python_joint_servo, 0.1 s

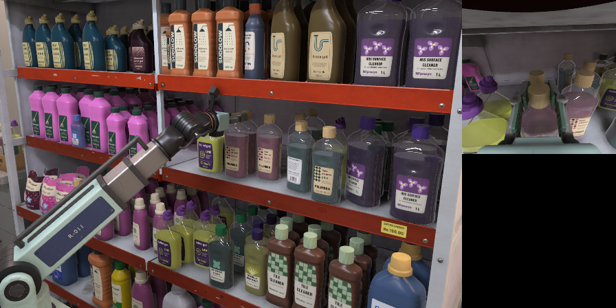R joints 28 126 65 65 37 -42 -30, 700 -241 1301, 100 -7 0, -7 -100 0, 33. Torso joints 467. Base. Camera -413 -1030 1530, 78 57 -25, 59 -81 0
arm.servo_j([0.490, 2.194, 0.065, 0.065, 0.652, -0.737, -0.519])
arm.gripper.move(0.033)
torso.move(0.467)
base.move(0.000, 0.000, 0.000)

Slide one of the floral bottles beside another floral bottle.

arm.gripper.move(0.057)
